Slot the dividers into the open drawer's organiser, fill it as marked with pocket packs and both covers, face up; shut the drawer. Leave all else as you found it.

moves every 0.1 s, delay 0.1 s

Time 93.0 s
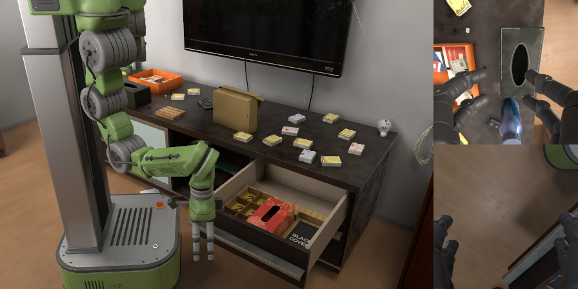C528 R493684450500600500493500600126t518426647i518574647m482574647r482426647e435643496 L393631737500600500437500423045t519531647i518470647m482470646r482531646e407596667

hold
hold
hold
hold
L500502499
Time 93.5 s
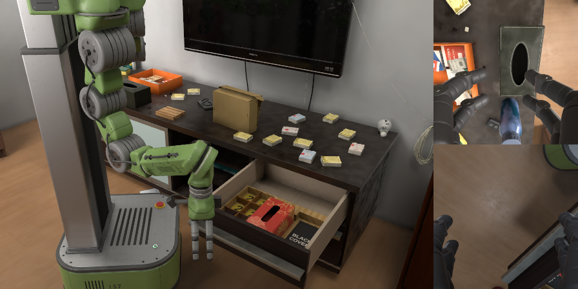C528 R492684450500600500493500600126t518426647i518574647m482574647r482426647e435643496 L392631738500600500437500423045t519531647i518470647m482470646r482531646e407596667

L499512500
L499525500e501515498
L499537500e501518494
Re500499500 L499542500e502523495
L499537500
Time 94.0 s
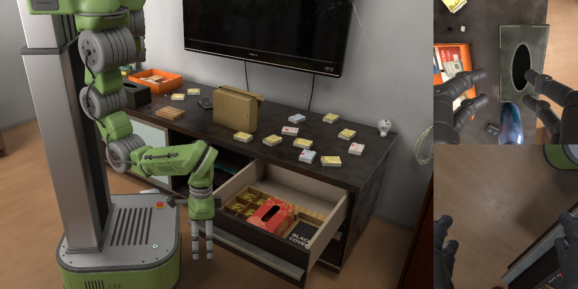C528 R492684451500600500493500600126t518426647i518574647m482574647r482426647e435643496 L392644738501600500437500423045t519531647i518470647m482470646r482531646e407604666

L500526500
L500514500
hold
hold
hold
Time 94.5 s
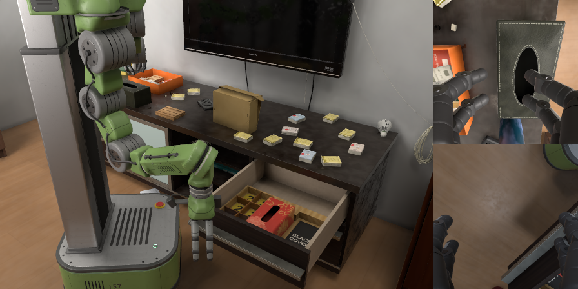C528 R492684451500600500493500600126t518426647i518574647m482574647r482426647e435643496 L392654738500600500437500423045t519531647i518470647m482470646r482531646e408609665

L496510502
L492521504500499501500
L491525505
L493525504501499500500
L495523502
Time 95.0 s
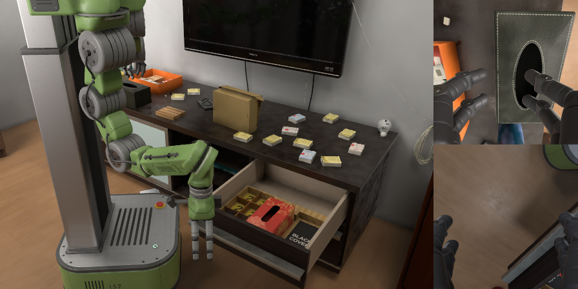C528 R492684451500600500493500600126t518426647i518574647m482574647r482426647e435643496 L389664741500600500438500422045t519531647i518469647m482470646r482531646e406611666

L497520501
L499519500
L500517499
L500510499500500500500
hold
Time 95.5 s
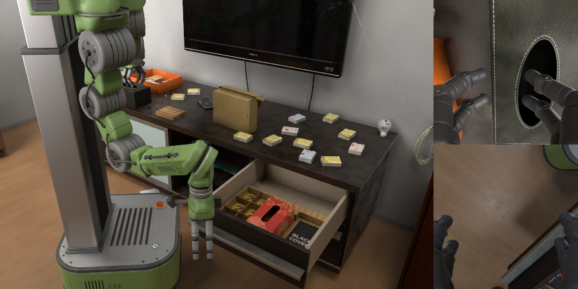C528 R492684451500600500493500600126t518426647i518574647m482574647r482426647e435643496 L388674741500600500438500422045t519531647i518469647m482470646r482531646e406613666

hold
Lt500497500i500503500m500502500r500498500
Lt500492500i500508500m500508500r500492500
Lt500498500i500503500m500503500r500498500
Lt500495498i500508498m500508498r500492498
Lt500496499i500507498m500507498
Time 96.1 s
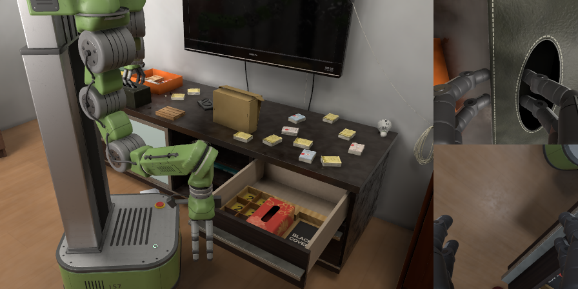C528 R492684451500600500493500600126t518426647i518574647m482574647r482426647e435643496 L388674741500600500438500422036t519526646i518474647m482474646r482526646e406613666

Lt500495499i500508498m500508498r500493499
hold
Li500505499m500505499
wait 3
L504486500
L511473500500502500500
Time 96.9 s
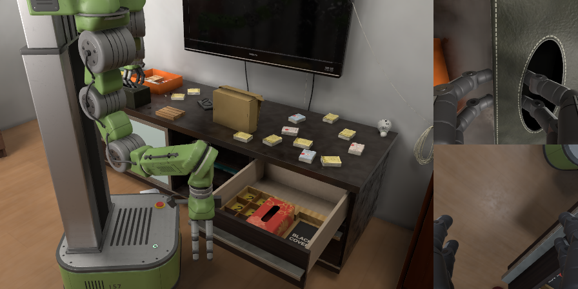C528 R492684451500600500493500600126t518426647i518574647m482574647r482426647e435643496 L388674741500600500438500422030t519524646i518478646m482478645r482523646e406613666

L526465499500512500500
L541465498500523500500
L552466498500528500500
L558468498500529501500
L561469498499530500500
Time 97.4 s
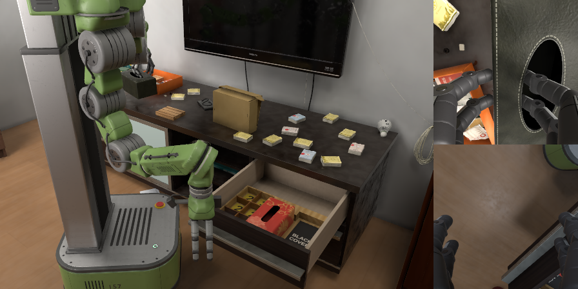C528 R492684451500600500493500600126t518426647i518574647m482574647r482426647e435643496 L411655740500600501413500451031t519524646i518478646m482478645r482523646e417611665

L561469497499530500500
L559469494499530500500
Re500501500 L559469491500530500500e528476497
Re500502500 L559471487500531500500e527472492
L557472483499532500500
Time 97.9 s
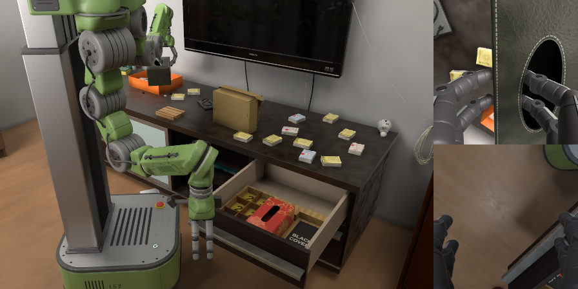C528 R493684451500600500493500600126t518426647i518574647m482574647r482426647e435643496 L440640737500600501400500500031t519524646i518478646m482478645r482523646e432599663

L556474479499533500500
L555474476500534500500
L554475473499534500500t500496499i500504499m500503500r500495498
L553475470499534500500
Re500501500 L553477468499534500500e522473481
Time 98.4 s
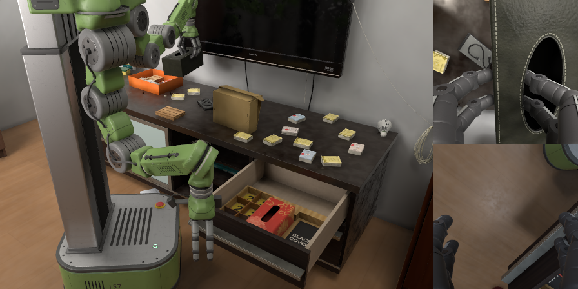C528 R493684451500600500493500600126t518426647i518574647m482574647r482426647e435643496 L471627725499600500420500560030t519524646i518478646m482478646r482522646e446588655

Re500502500 L551479466500534500500e522478482
Re500502500 L551482464500534500500e522486483
L550485462499533500500e523493484
Re500501500 L550487460499529500500e522493482
Re500502500 L549491457500525500500e521492480
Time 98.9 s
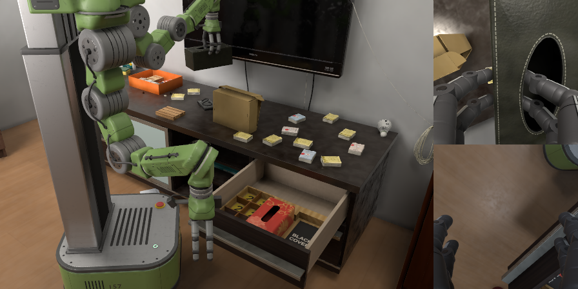C528 R493684451500600500493500600126t518426647i518574647m482574647r482426647e435644496 L499618705499600500470500596030t519523646i518478646m482478646r482521645e458580645

L547494454500524500500e521496478
L546496452500524500500
L545498451500524500500
L544499451500523500500
L544499451500523500500
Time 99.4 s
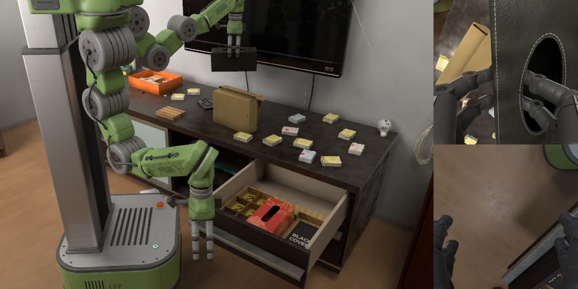C528 R493684450500600500493500600126t518426647i518574647m482574647r482426647e435644496 L525617680498600500516500599030t519523646i518478646m482478646r482521645e469579633

L545499451500523500500e526502482
L545500452500523499500m500503499r500498499e528502482
L544500452500523499500
L544499451500523499500
L544499451500524499500
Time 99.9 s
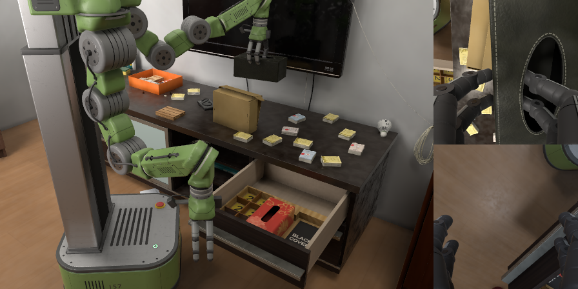C528 R493684450500600500493500600126t518426647i518574647m482574647r482426647e435645496 L552617650497600501560501580030t519523646i518478646m482479646r482522645e484577623

L543500451500524499500
L541502449501524499500
L535508446501526499500
L525515443500527499500
L511524444499526498500
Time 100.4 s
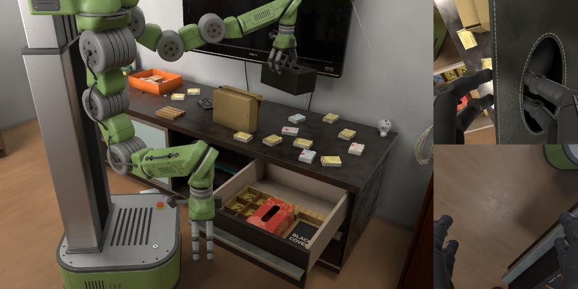C528 R493684450500600500493500600126t518426647i518574647m482574647r482426647e435645496 L571621624497600503588501547030t519523646i518478646m482479646r482522645e498575609

L499530446499523498500
L486536449499520498500
L477538453499518499500e475537477
L472540455499517499500e472536480
L472539456499517500500
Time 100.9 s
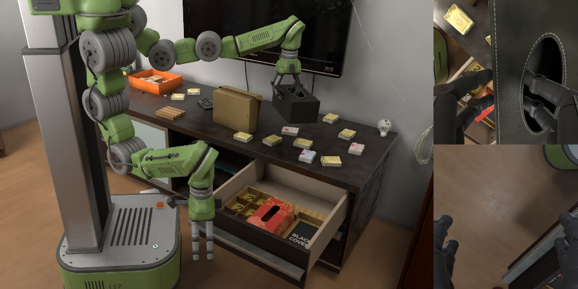C528 R493684450500600500493500600126t518426647i518574647m482574647r482426647e435644496 L566639596500600503600500509030t519523646i518478646m482478646r482522645e488593596

L472540457498518500500
L472539457498517500500
L473537460499516500500
L477532465499514500500
L482525473499511500500
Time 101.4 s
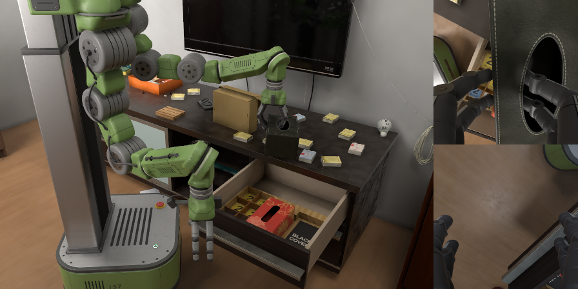C528 R493684450500600500493500600126t518426647i518574647m482574647r482426647e435644496 L551661573500600501597500477030t519523646i518478646m482478646r482522645e475609587

L486518480499508500500
L492508490
hold
L500498501
L500499501
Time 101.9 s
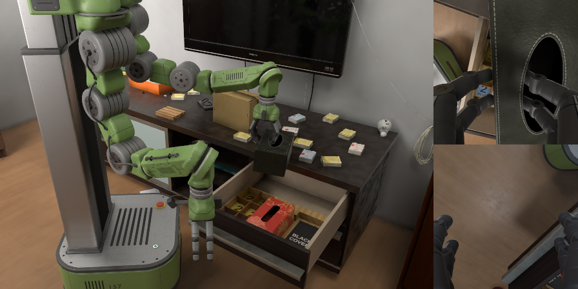C528 R493684450500600500493500600126t518426647i518574647m482574647r482426647e435644496 L546667566500600500595500468030t519523646i518478646m482478646r482522645e472612585

B500499499
B499495490
B498487474
B496477456
B495470444
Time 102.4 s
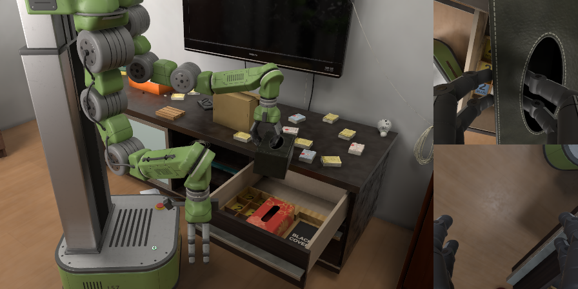C528 R487684443500600499498501600126t518426647i518574647m482574647r482426647e430644489 L547667556500600499593500464030t519523646i518478646m482478646r482522645e474612575

B494467438
B494467438
B495471445
B496478457
B498487474
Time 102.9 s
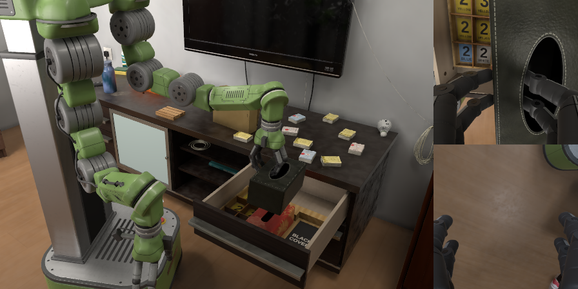C528 R459684410500600501520499598126t518426647i518574647m482574647r482426647e415644469 L542667507500600501583500444030t519523646i518478646m482478646r482522645e476612544

B502497491
B511508499
B523518501
B535526500
B541529500
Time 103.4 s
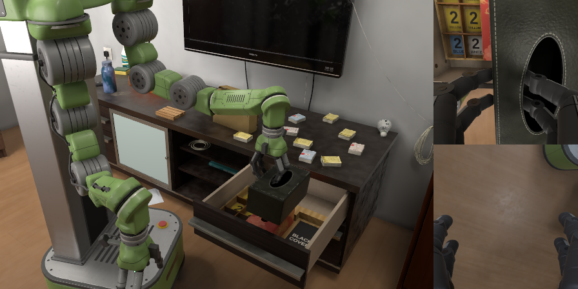C528 R462684410500600500523500597126t518426647i518574647m482574647r482426647e424644472 L548667505500600500581500442030t519523646i518478646m482478646r482522645e486612546

B540528499
B532523500
B520515500
B507505500
hold
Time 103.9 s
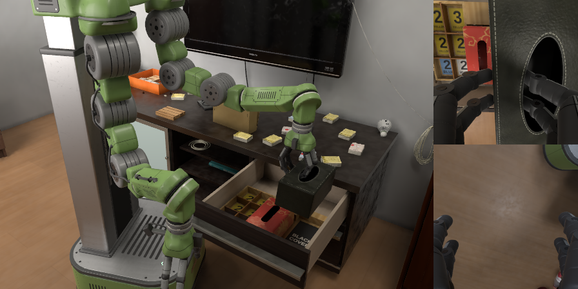C528 R482684418499600500523500597126t518426647i518574647m482574647r482426647e440644479 L568668513499600500581500442030t519523646i518478646m482478646r482522645e502612553

hold
hold
hold
hold
hold
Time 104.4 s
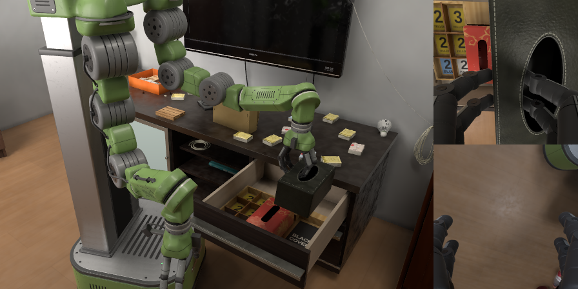C528 R481684418500600500523500597126t518426647i518574647m482574647r482426647e440644478 L567668512500600500581500442030t519523646i518478646m482478646r482522645e502612553

hold
hold
hold
L500508501
L500517501
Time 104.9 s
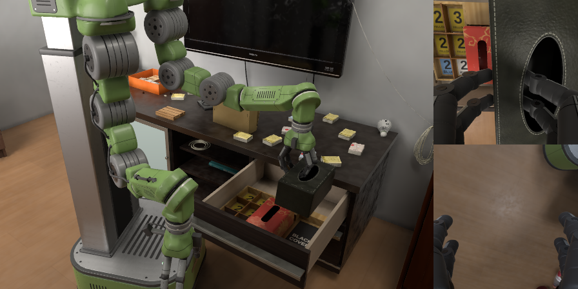C528 R481684418500600500523500597126t518426647i518574647m482574647r482426647e440644478 L567668512500600500581500442030t519523646i518478646m482478646r482522645e502613553

L500524501
L501526500
L501523500
L500517501
L499509501
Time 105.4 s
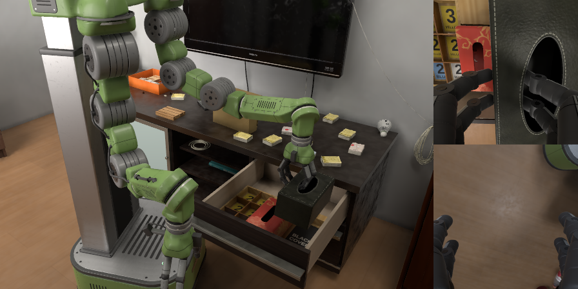C528 R481684418500600500523500597126t518426647i518574647m482574647r482426647e440644478 L568682512500600500581501442030t519523646i518478646m482478646r482522645e502617553

hold
hold
hold
hold
L500498501
L500498502
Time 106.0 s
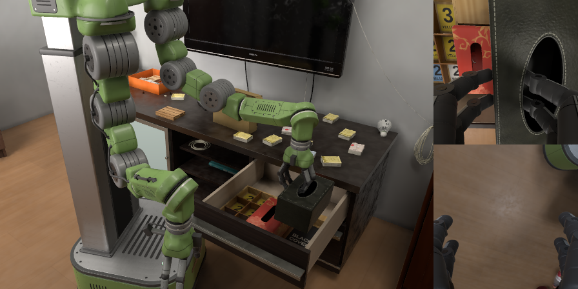C528 R481684418500600500523500597126t518426647i518574647m482574647r482426647e440644478 L568682512500600500581500442030t519523646i518478646m482478646r482522645e502618553

hold
hold
hold
L500511500499501499500
L500524499499502499500
L500528499500502500500r500498500
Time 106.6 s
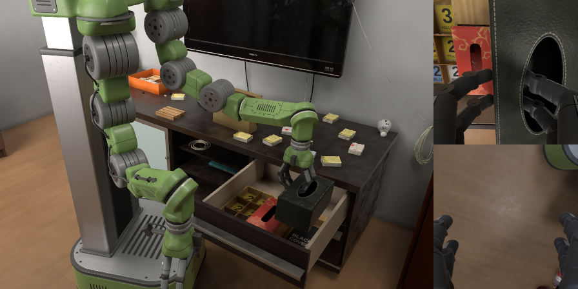C528 R481684418500600500523500597126t518426647i518574647m482574647r482426647e440644478 L568686512500600500581500441030t519523646i518478646m482478646r482522645e502620553

L501524499
L499522501
L499520501
L498518501
L498517502
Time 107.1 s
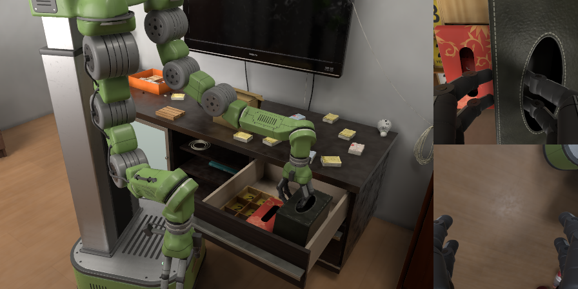C528 R481684418500600500523500597126t518426647i518574647m482574647r482426647e440644478 L568700512500600500580500440030t519523646i518478646m482478646r482522646e504622552

L499515502
L499513501
L499513501
L500513500
L500513501
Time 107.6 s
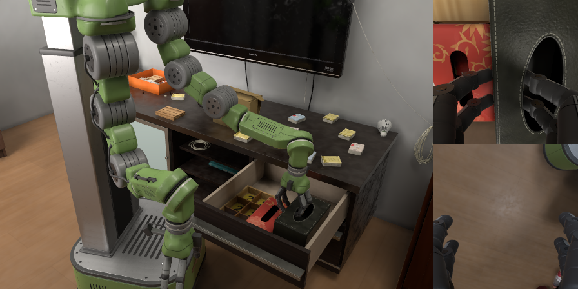C528 R481684418500600500523500597126t518426647i518574647m482574647r482426647e440644478 L568708512500600500580500440030t519523646i518478646m482478646r482522646e505623551

L499513501
L499513501
L499512501t500497499i500503500r500496499
L499507501t500495499i500504500m500504500r500495499
L500502500i500504500
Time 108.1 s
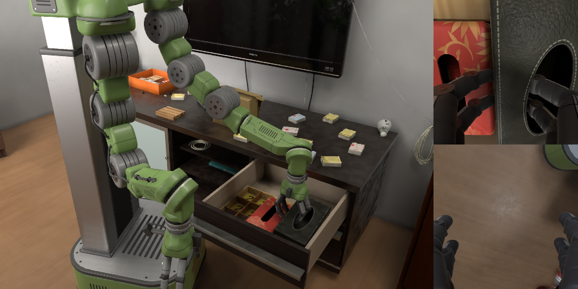C528 R481684418500600500523500597126t518426647i518574647m482574647r482426647e440644478 L567715512500600500580500440026t519521645i518479645m482480645r482520645e506623550

Li500505500m500504500r500497500
Li500505499r500498500
Li500504499m500503499
Lt500499500i500501500m500501500r500501500
Lt500501500i500499500m500499500
Lt500501500i500498500m500498500r500503500
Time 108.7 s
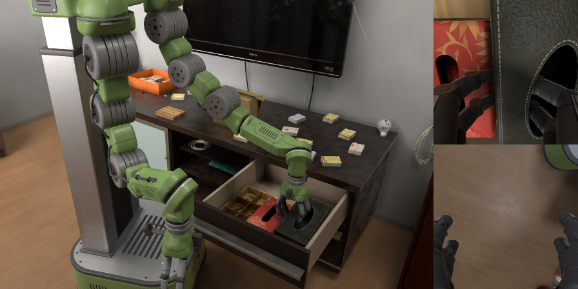C528 R481684418500600500523500597126t518426647i518574647m482574647r482426647e440644478 L567715512500600500580500440024t519520645i518480646m482481646r482517645e507623550

Lt500502500i500497500m500497500r500503500
Lt500502500i500496500m500496500r500504500
L499500501t500506500i500492500m500491500r500507500
Lt500507501i500490501m500489501r500509501
Lt500506501i500489501m500488501r500508501
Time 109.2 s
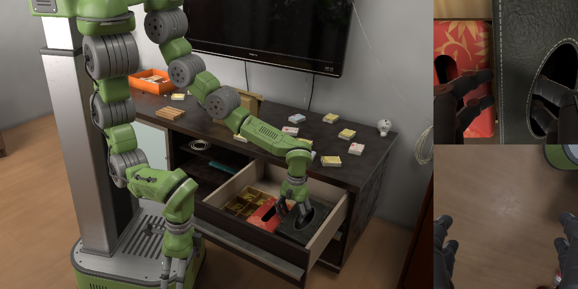C528 R481684418500600500523500597126t518426647i518574647m482574647r482426647e440644478 L568715512500600500580500440035t519526646i518475645m482476645r482524645e507623550

Li500490501m500489501r500505501
L498499502i500491501m500490501r500503501
L498490502i500492502m500491502
L498479502
L500473500t500501500i500501500m500501500
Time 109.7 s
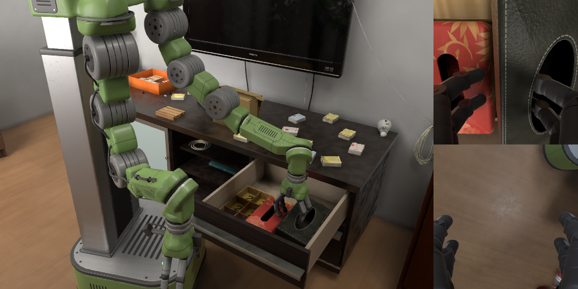C528 R481684418500600500523500597126t518426647i518574647m482574647r482426647e440644478 L567710512500600500580500440049t519530646i518465647m482464647r482530647e505624551

L500476500t500499500i500502499m500502499r500498500
L500486500t500495499i500508498m500508498r500493498
L499495501t500494499i500508499m500508499r500492498
Lt500502500i500502500m500503500r500502500
Lt500504501i500499501
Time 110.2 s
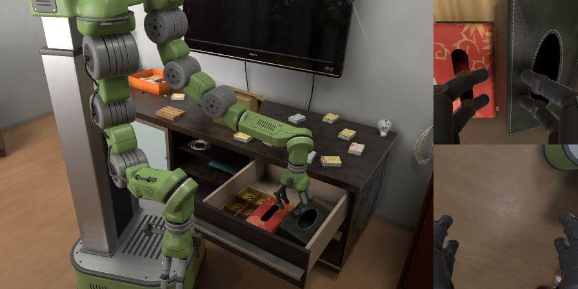C528 R481684418500600500523500597126t518426647i518574647m482574647r482426647e440644478 L567704512500600500580500440038t519526646i518472646m482472646r482524645e503624552

Lm500498501
L497500502
L494500504
L494502505
L495504504
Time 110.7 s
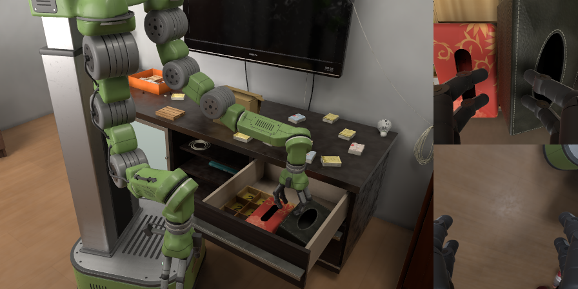C528 R481684418500600500523500597126t518426647i518574647m482574647r482426647e440644478 L566705513500600500580500440044t519530647i518470647m482470647r482529646e501625553

L496504503
L496505503r500500501
L497505503r500500501
hold
hold
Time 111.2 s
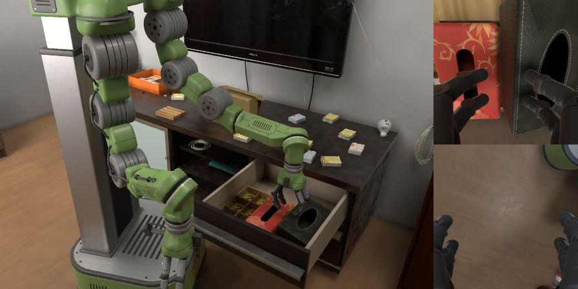C528 R481684418500600500523500597126t518426647i518574647m482574647r482426647e440644478 L565705514501600499580498440044t519530647i518470647m482470647r482530646e500626554

L499499502t500502500i500499500m500499500r500501501
L501493500r500501502
L506489497t500501500
L510487494r500499500
L510488494500499500500
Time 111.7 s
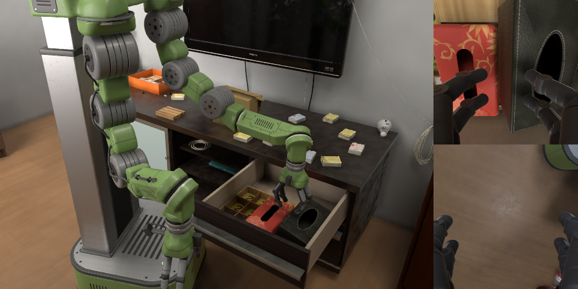C528 R481684418500600500523500597126t518426647i518574647m482574647r482426647e440644478 L567701512500600500580500440046t519531647i518469647m482469647r482531648e503623553

L509491494
L506494497500499500500
hold
hold
hold
hold
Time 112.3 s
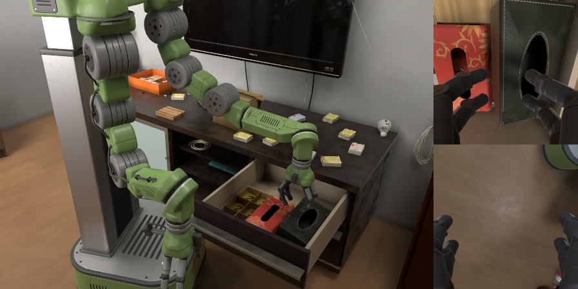C528 R481684418500600500523500597126t518426647i518574647m482574647r482426647e440644478 L570699511500600500581500441046t519531647i518469647m482469647r482530647e506621551

L498499500 B501500500
L496499501 B503500500
L494500501 B506500500
L492500501 B508500500
L490500502 B510501501
L488500502 B512501501
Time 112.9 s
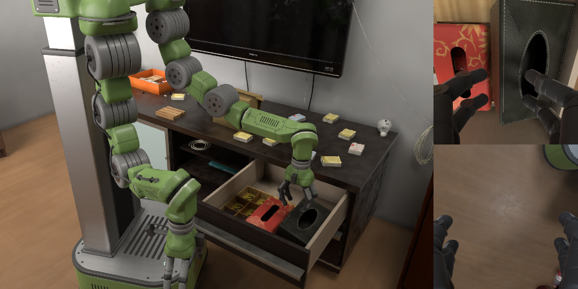C528 R484684417500600500523500597126t518426647i518574647m482574647r482426647e443644478 L570699510500600500581500441046t519531647i518469647m482469647r482530647e505623552

L487499503 B513501501
L485499503 B514500500
L484500502 B515500500
L484500502 B516501501
L485500503 B516501501
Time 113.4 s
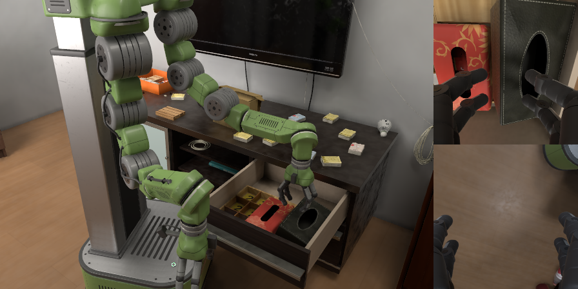C528 R492684416500600500522500597126t518426647i518574647m482574647r482426647e451644476 L570699510500600500581500441046t519531647i518469647m482469647r482530647e506627554

L485499503 B515501501
L486499502 B514501500
L486499502 B513500500
L488499502 B512500501
L489500502 B510500501
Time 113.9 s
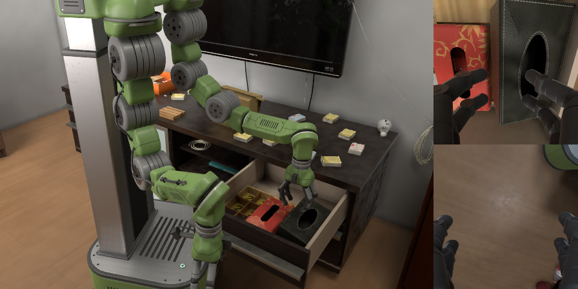C528 R500684415500600500522500598126t518426647i518574647m482574647r482426647e458644475 L570699511500600500581500441046t519531647i518469647m482469647r482530647e507630555

L492500502 B508501500
L494500502 B506500500
L496499501500501500500
hold
hold
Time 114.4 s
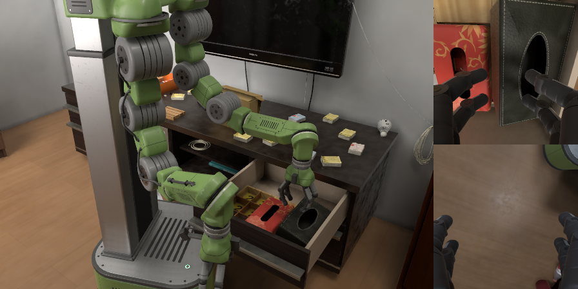C528 R503684414500600500522500598126t518426647i518574647m482574647r482426647e461644474 L570699511500600500581500441046t519531647i518469647m482469647r482530647e507630556

hold
hold
L501501500501500501500
L504504499504500506500
L507507497507500511500
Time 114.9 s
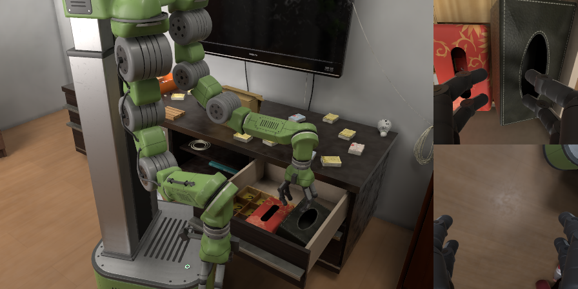C528 R503684414500600500522500598126t518426647i518574647m482574647r482426647e461644474 L570699510498600501581502441046t519531647i518469647m482469647r482530647e510629554

L509509496509499513500
L508509497509499513500
L504509500506500509500
L500510501503500503500
L498512502
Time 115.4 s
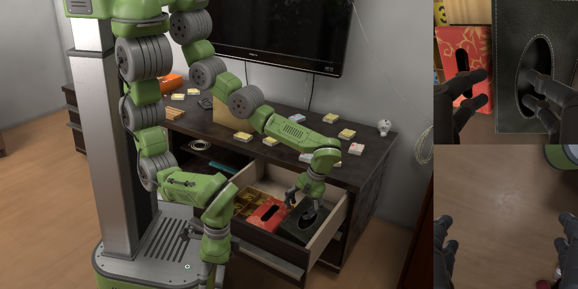C528 R503684414500600500522500598126t518426647i518574647m482574647r482426647e461644474 L573706510478596516578527444046t519531647i518469647m482469647r482530647e527619542

L497512502
L498507502499500500500
hold
hold
Lt500497500i500503500m500503500r500496500
